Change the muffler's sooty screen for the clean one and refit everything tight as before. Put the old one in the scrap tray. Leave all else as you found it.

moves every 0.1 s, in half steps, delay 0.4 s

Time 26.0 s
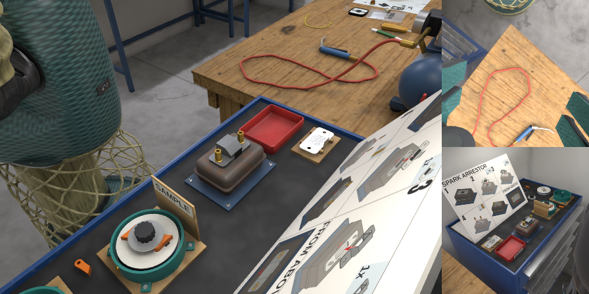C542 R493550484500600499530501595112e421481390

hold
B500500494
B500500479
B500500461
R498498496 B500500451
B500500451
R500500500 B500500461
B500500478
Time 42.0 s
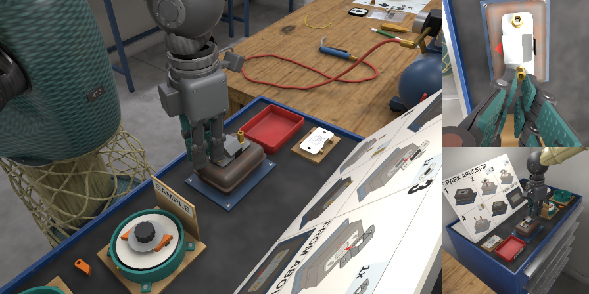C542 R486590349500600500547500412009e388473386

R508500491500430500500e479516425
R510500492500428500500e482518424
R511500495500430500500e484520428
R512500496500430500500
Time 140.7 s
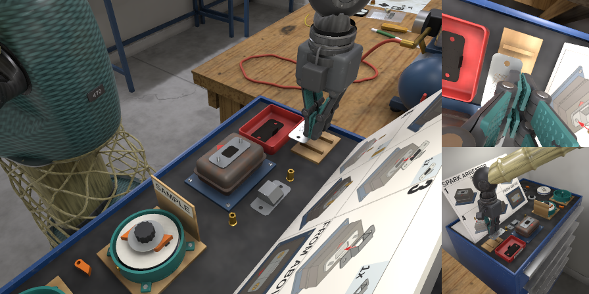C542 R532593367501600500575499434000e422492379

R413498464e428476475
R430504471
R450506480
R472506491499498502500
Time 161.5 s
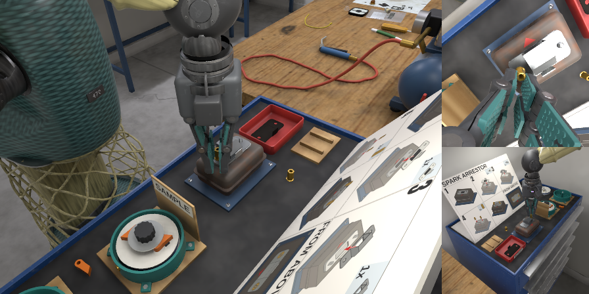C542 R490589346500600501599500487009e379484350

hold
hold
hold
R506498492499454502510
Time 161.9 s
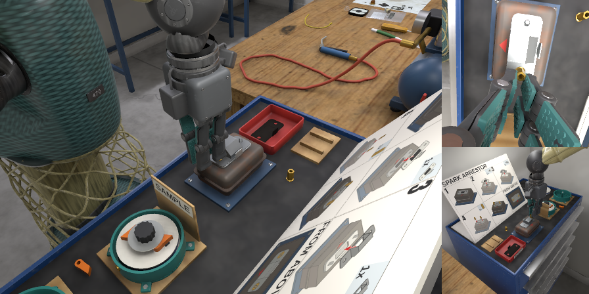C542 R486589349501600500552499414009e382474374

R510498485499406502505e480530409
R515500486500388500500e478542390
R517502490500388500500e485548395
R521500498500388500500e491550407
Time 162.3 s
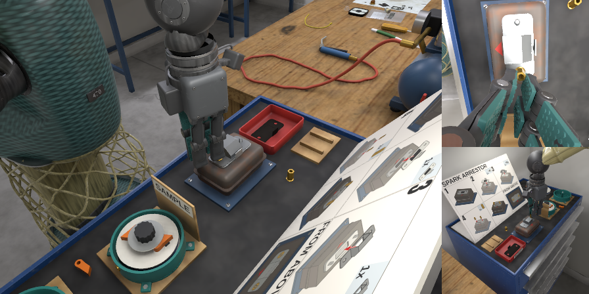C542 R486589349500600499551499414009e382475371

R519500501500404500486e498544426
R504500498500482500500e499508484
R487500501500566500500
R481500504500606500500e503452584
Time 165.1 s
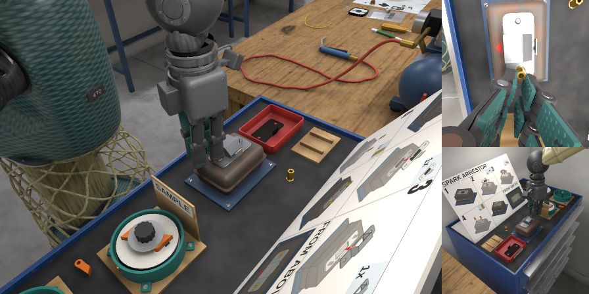C542 R486589349500600500549500413010e382475373

R518502498500404500486e496546424
R503500499500482500500e499510484
R487498501500566500500
R481498504500606500500e503450584
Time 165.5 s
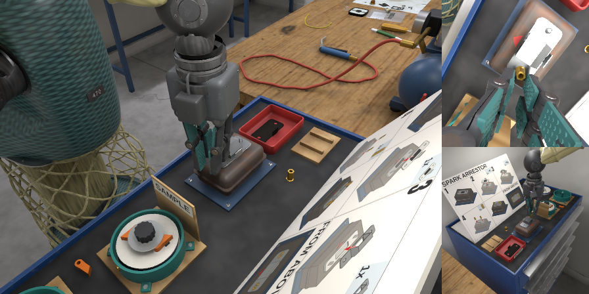C542 R489589346500600500595500470014e379483353

R480498508500614500500e509450596
R482498512499616502500e517454606
R485498514499608502500e524462606
R493498510499568502500
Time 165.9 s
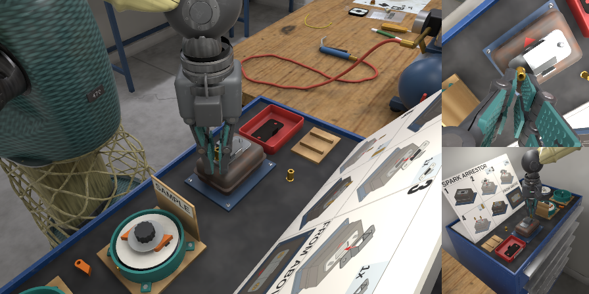C542 R490589346500600500599500486009e379485349

hold
R500498500502504501500
hold
R499498497500492500510
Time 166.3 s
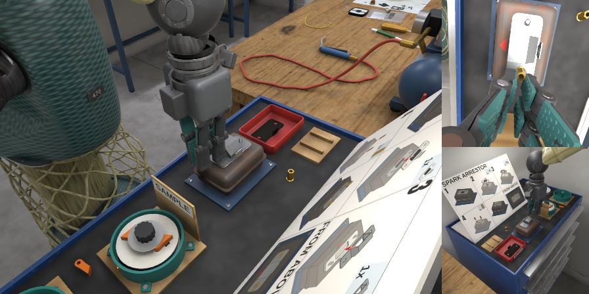C542 R486589348501600500557499418009e381476370

R506498492500454500505
R511496488500412500500e480530413
R515500486500392500500e478542395
R518502488500386500500e485548398
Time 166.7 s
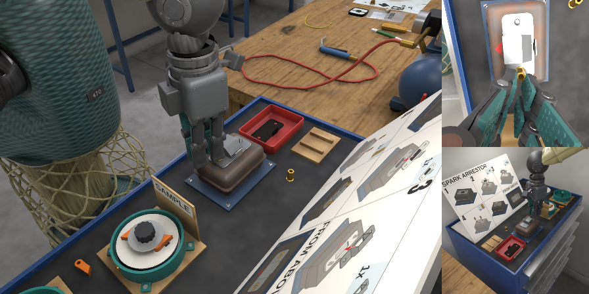C542 R486589349500600500548500412009e382475373

R519500496498386499500e493550408
R517500500498404499486e497544427
R503500499500484500500e500510486
R487500501502566501500
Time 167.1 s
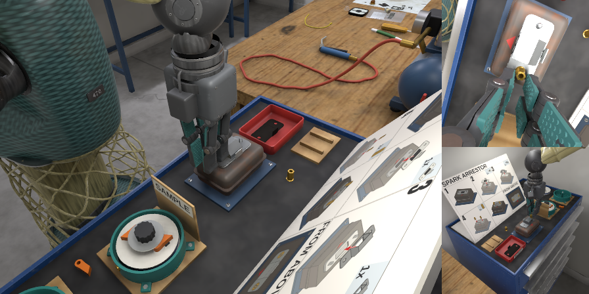C542 R488589347500600500587500450014e379480358

R481500504500606500500e504452583
R480500508500616500500e508450598
R482498512499616502500e518452607
R487498513501606503500e524460606
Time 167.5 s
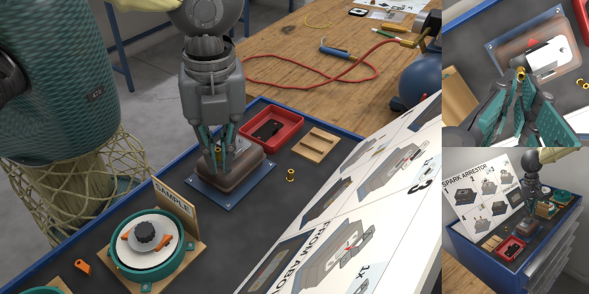C542 R491589346500600500600500504009e378487345

R493498510499568502500e517478570
R499498502499518502510e505494521
R505498493500458500505
R511500488500410500500e481530414
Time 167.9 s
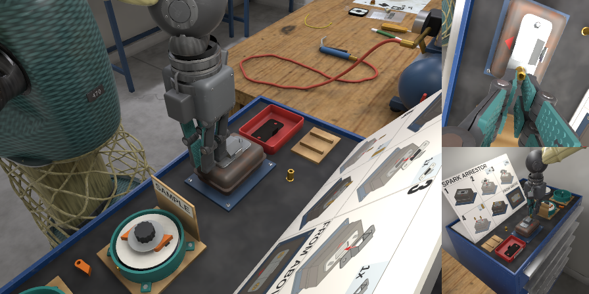C542 R487589348501600500571499430009e380478364

R515502486500390500500e480544394
R518502488500388500500e488548397
R521500495500388500500e493550408
R517500500500402500486e498546426
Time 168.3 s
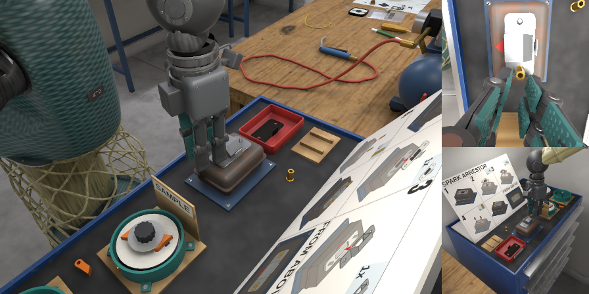C542 R486589348500600500560500420019e381476369

R504500501500482500500e500510486
R489500502500566500500
R479500505498608499500e504452583
R480498511499616502500e508450595
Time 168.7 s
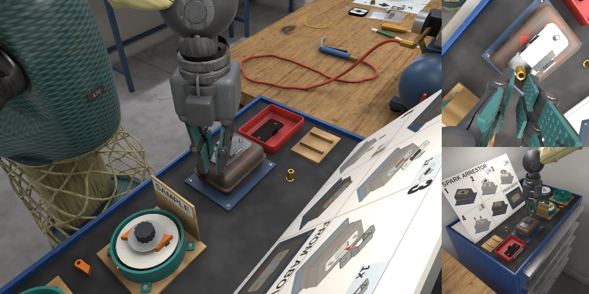C542 R491589346500600500600500500011e378488344

R482498512501614503500e517454606
R487498515501606503500e522462605
R493498510499568502500e516478569
R499498502499518502510
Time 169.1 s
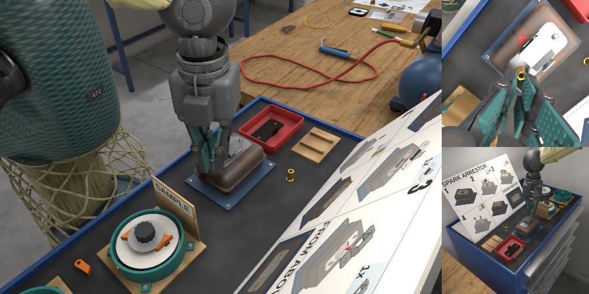C542 R489589346501600500594499466009e379483353

R506498492500456500505
R511500488500410500500e482530413
R515502486500392500500e480542394
R518502488500388500500e487548399
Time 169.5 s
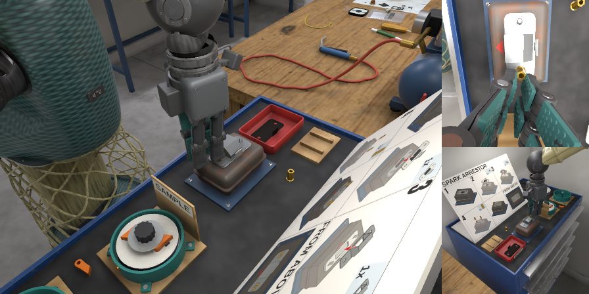C542 R486589349500600500549500413009e382475372

R519500496500386500500e493552408
R519500501500402500486e498544426
R504500501500482500500e499508484
R487500501500566500500
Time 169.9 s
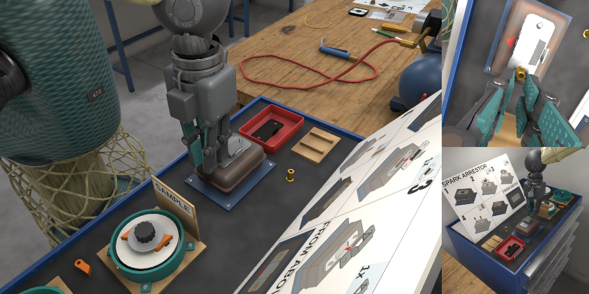C542 R488589346500600500587500450014e379480358

R479500505498608499500e501452583
R480500508500616500500e508450598
R482500512502616501500e517452606
R485498514501608503500e524460606
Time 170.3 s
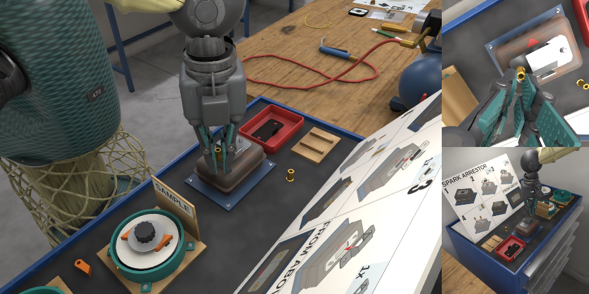C542 R491589346500600500600500504009e379488345

R493498510499568502500e517478570
R498498503499524502500e508492527
hold
hold
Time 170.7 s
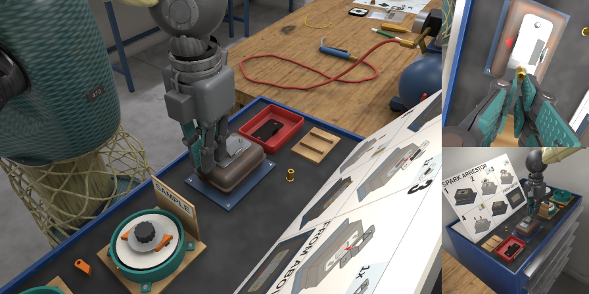C542 R487589348501600501572500430009e380478363

R506498492499454502510
R512500486500406500505e480532409
R515500486500388500500e477544389
R516500487498388499500e485550398
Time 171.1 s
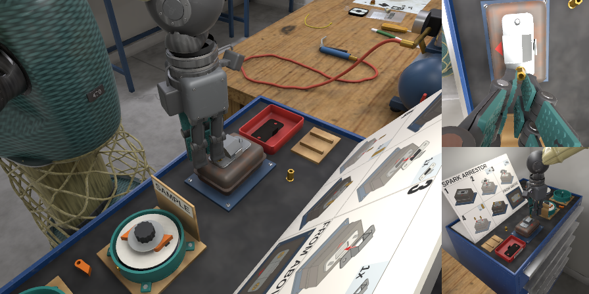C542 R486589349500600500548500412009e382475372

R521500498500388500500e493552408
R519500501500402500486e498546426
R504500498500482500500e499508484
R487500501500566500500
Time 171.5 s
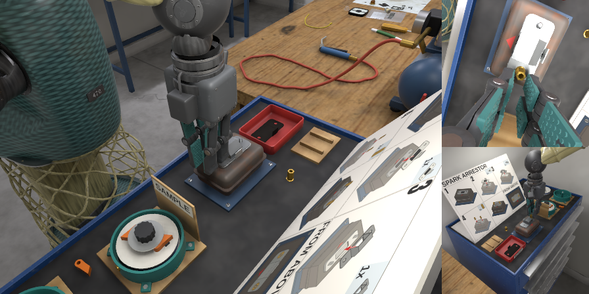C542 R488589346500600500587500450014e379481357

R479500502500608500500e501450583
R478500507500616500500e506450597
R482500512499616502500e517454606
R487498513501608503500e524460606
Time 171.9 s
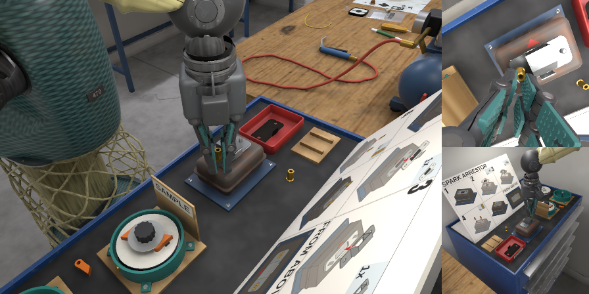C542 R491589346500600500600500496009e379486348

R492498509499568502500e517476570
R497498501499518502510
R503500492500458500505
R509500487500412500500e483530415
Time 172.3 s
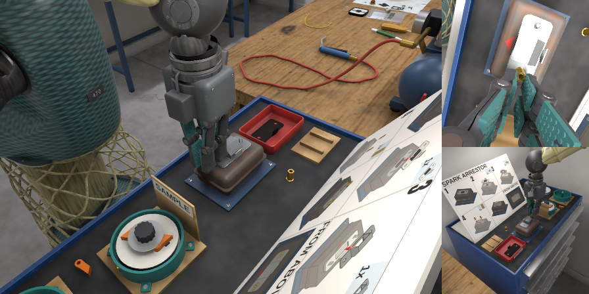C542 R487589348501600500572500430009e380478363

R515500486499392502500e483544398
R520500489499388502500e489550400
R521500495500388500500e495552409
R517500500500402500486e497544427
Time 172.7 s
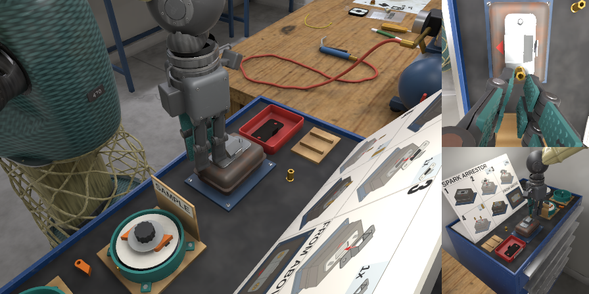C542 R486589348500600500560500420020e381476368

R503500499500482500500e499508487
R488500504500566500500
R481500506500606500500e502450582
R480500511500616500500e507450592
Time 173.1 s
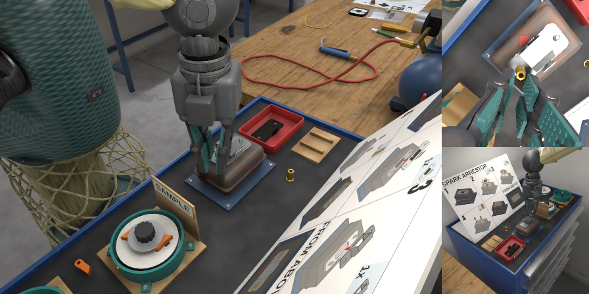C542 R490589346500600500600500491014e378486347

R484500513500616500500e515452605
R487500515499606502500e522460605
R493500510501566503500
R501500503499518502510
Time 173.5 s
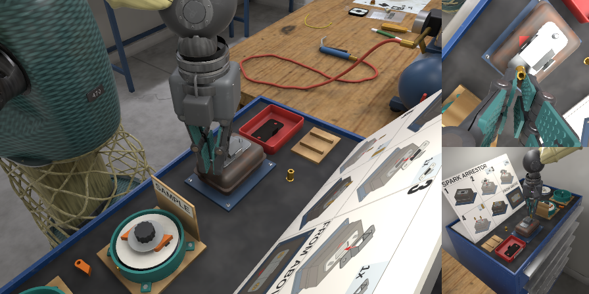C542 R488589346501600500590500456009e379480357

R506500492500458500505
R512500486500410500500e482532413
R515502486500390500500e482546393
R518502488500386500500e487550399
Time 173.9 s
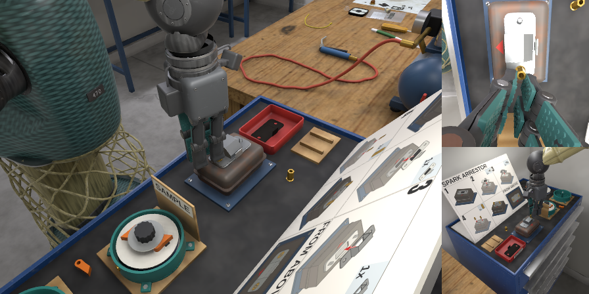C542 R486589349500600500549500413009e381475371

R519500496500388500500e495552409
R519498501500404500486e499546427
R504500501500482500500e500510486
R487500501500566500500
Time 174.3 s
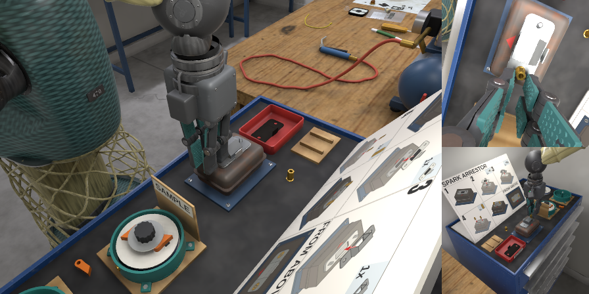C542 R488589346500600500587500451014e379481356

R479500502498608499500e501450583
R478500507499616502500e508450595
R482498512501616503500e518452605
R487498513501608503500e522458605
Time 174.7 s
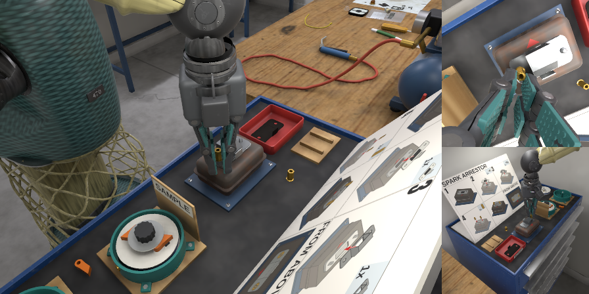C542 R491589346500600501600500496009e378486347

R493498510499568502500e517474570
R498498503499526502500
hold
hold
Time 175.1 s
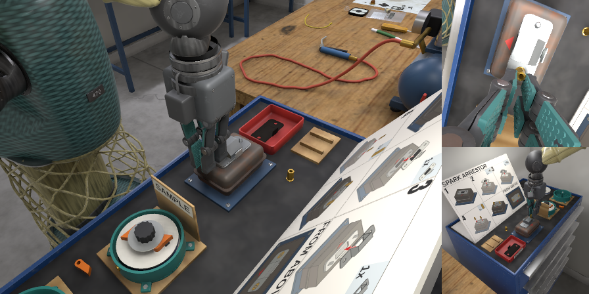C542 R487589348501600501572500430009e380478362

R504498491500454500510
R510498485498406499505e479534410
R514500483500388500500e480546394
R518502491500388500500e489550400
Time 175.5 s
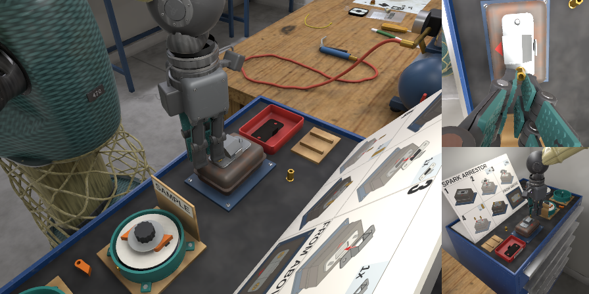C542 R486589349500600500548500412009e382475371

R521500498500388500500e495552409
R519500501500404500481e498546428
R503500499500482500500e499508487
R488500504500566500500
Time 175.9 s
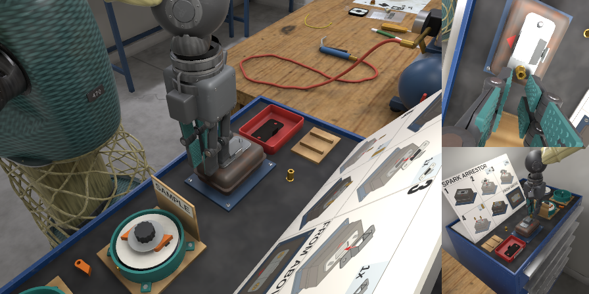C542 R488589346500600500587500451019e379481356

R479500505500608500500e502450582
R480500511500616500500e507450592
R484500513499614502500e516452603
R488500514501604503500e522460602
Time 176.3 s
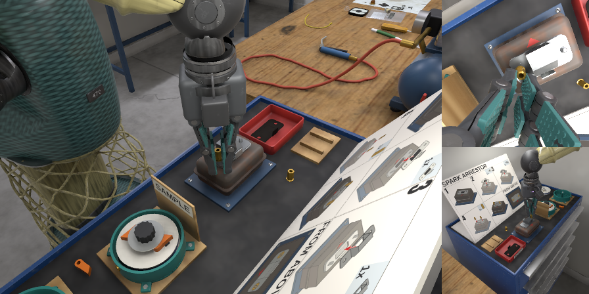C542 R491589346500600501600500504009e378489343

R493500510499566502500e517478567
R499500502499518502510e505494521
R505500493500458500505
R511500488500410500500e484532414
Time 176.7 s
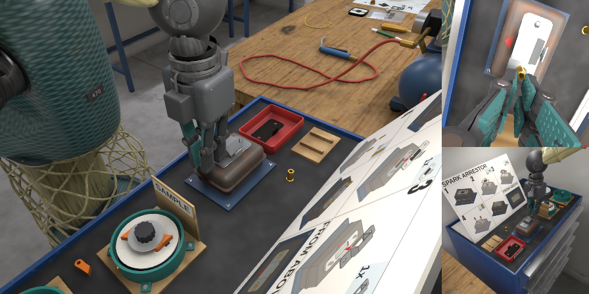C542 R487589347501600500571499430009e379478362

R515500486500390500500e485546395
R518502488500388500500e490552398
R522500496500386500500e495554409
R519500501500402500486e501546428
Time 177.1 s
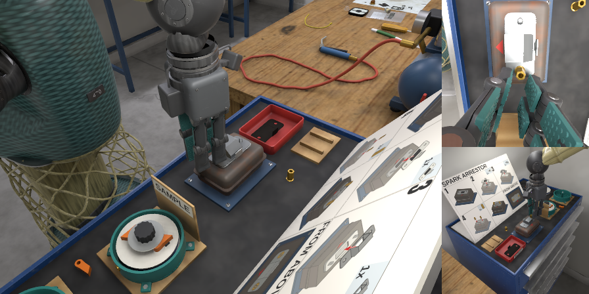C542 R486589348500600500559500420019e380477367

R503500499500482500500e500508486
R487500501500568500500e499468548
R481500504497608501500e502450582
R480500508499614502500e509448596
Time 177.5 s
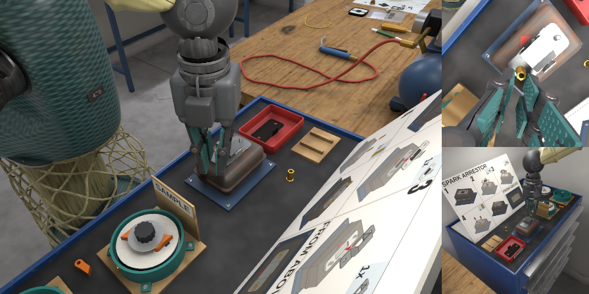C542 R491589346500600500600500500011e378489342

R482500512500614500500e515450605
R485500514501608503500e522458605
R493498510501568503500e517476570
R499498502499516502510e506494519
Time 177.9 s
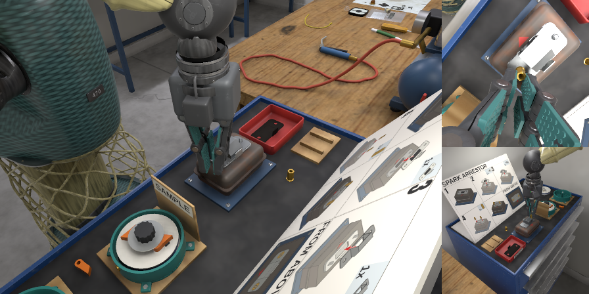C542 R489589346501600500594499466009e378484351

R506500492500456500505
R511500488500410500500e483532415
R515502486499392502500e483546398
R518500488500388500500e487550402
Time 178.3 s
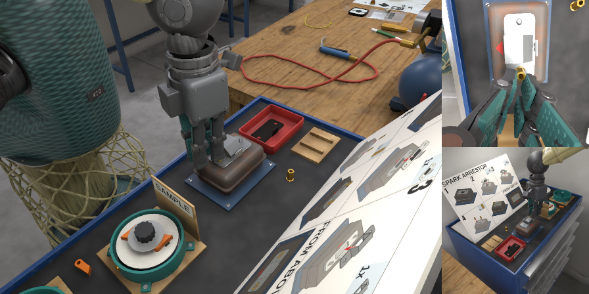C542 R486589349500600500548500413009e381476370

R519500496500388500500e493552411
R519500501498402499486e498546428
R504500501500482500500e499510484
R487500501500566500500
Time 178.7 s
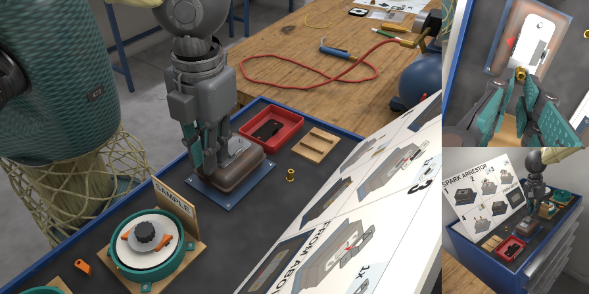C542 R488589347500600500587500450014e379482355

R481500504500606500500e502450582
R480500508500616500500e506448594
R482498512499616502500e514450604
R485498514501608503500e522458602
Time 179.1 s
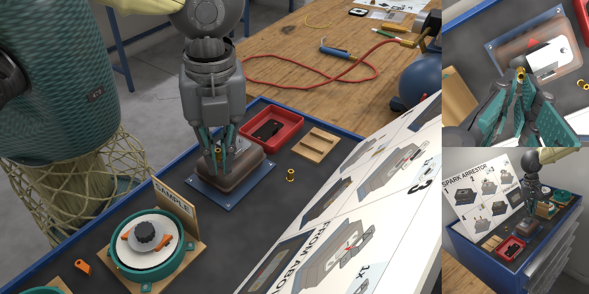C542 R491589346500600500600500504009e378489343

R493498510499568502500e517476570
R498498503499524502500e508492527
hold
hold
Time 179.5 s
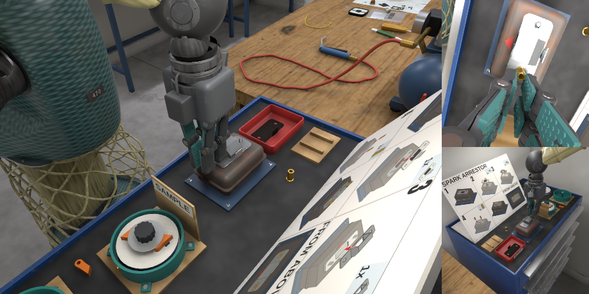C542 R487589348501600500572499430009e379479361

R506498492500454500510
R512498486500406500505e481534412
R515498486500388500500e480546394
R517500490500386500500e487550399
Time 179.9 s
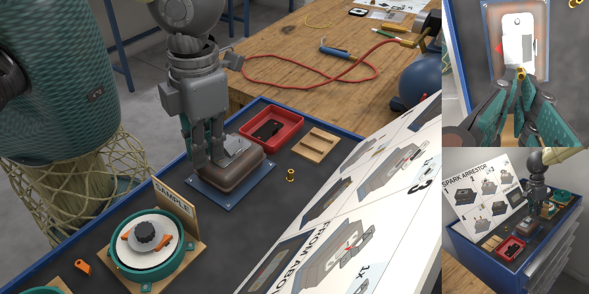C542 R486589349500600500548500412009e381476370

R521500498500388500500e495552409
R520500499500404500486e498546428
R504502498501482498500e497510486
R487502501501566498500e497468547
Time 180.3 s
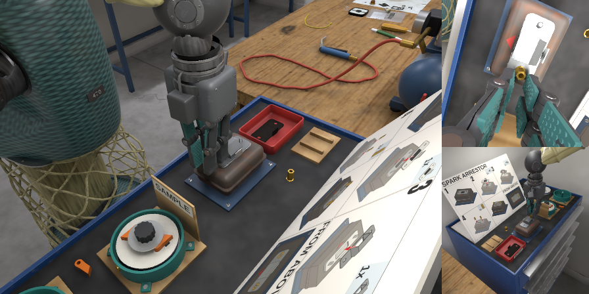C542 R488589346500600500592500460014e378484350

R481500504498606499500e501450580
R480500508499614502500e508448595
R482500512501616503500e517450606
R487500513501608503500e524458604
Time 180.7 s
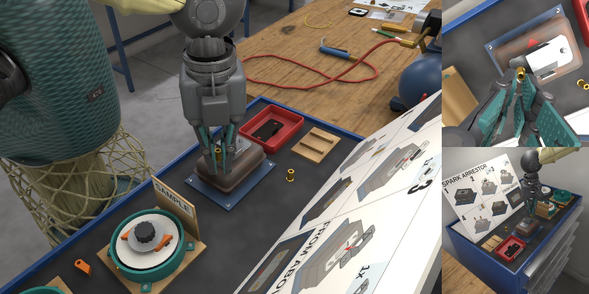C542 R491589346500600501600500504009e378489342

R492500509499568502500e517476567
R499500502499518502510
R505500493499458502505
R511500488499410502500e485532417
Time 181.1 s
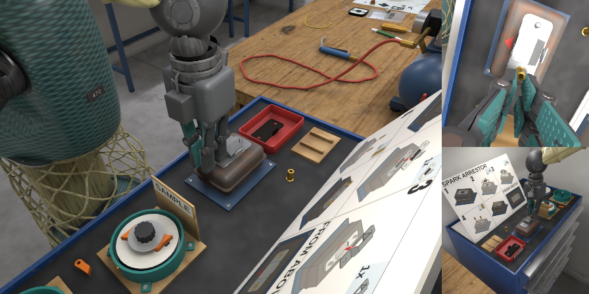C542 R487589348501600500572500430009e379479361

R515500486500390500500e482546395
R518502488500388500500e489550400
R519500496500388500500e495552412
R519500501500402500486e500546430
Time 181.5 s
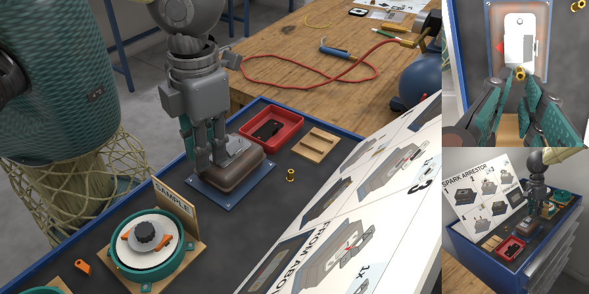C542 R486589348500600500560500420015e380477366

R503500499500482500500e500510486
R487500501500568500500
R481500504500608500500e502450582
R480500508499616502500e507450592
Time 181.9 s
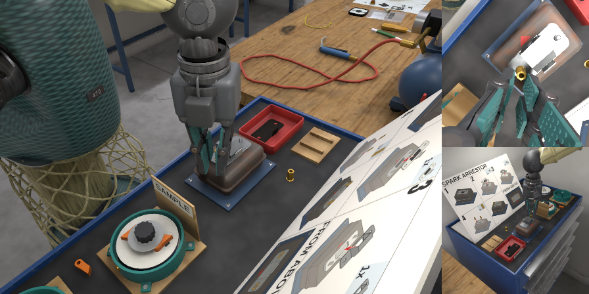C542 R490589346500600500600500491014e378487345

R482500512499614502500e515452602
R487500513499606502500e521456604
R492498509499568502500
R499498502499516502510
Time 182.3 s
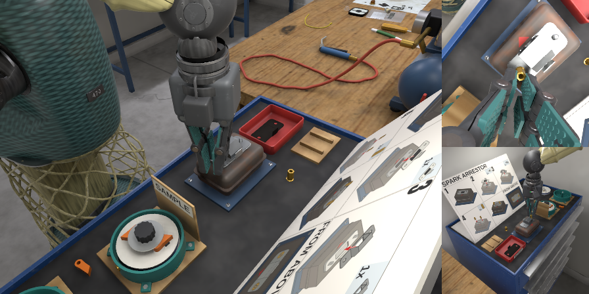C542 R489589346501600500594499466009e378484350

R506500492499456502505
R509500487500412500500e484536414
R513502487500392500500e482548393
R518500488500388500500e490552398
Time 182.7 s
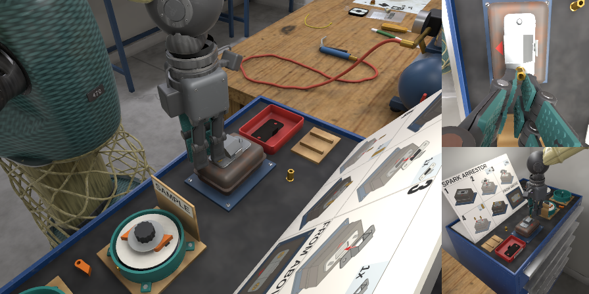C542 R486589349500600499548499412009e381476369

R522500496500388500500e498554411
R519500501500402500486e500548430
R503500499500482500500e500510486
R487500501500566500500
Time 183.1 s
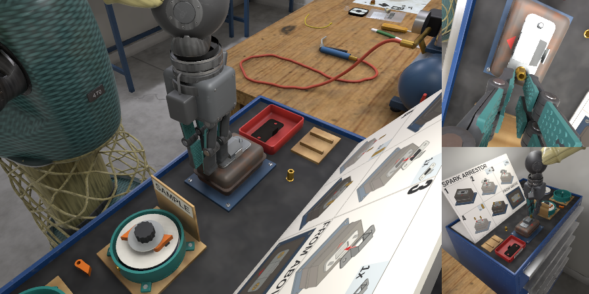C542 R488589347500600500587500450014e378482354

R481498504500606500500e502448582
R480498508499616502500e505448591
R482498512499616502500e513450601
R485498514499608502500e519456603
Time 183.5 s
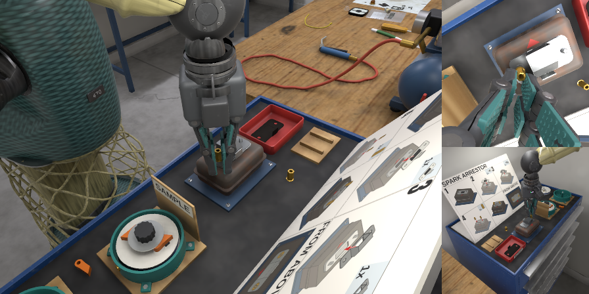C542 R491589346500600501600500504009e378490342

R492498509499568502500e516474569
Re507490529
R498498499502504501500
hold
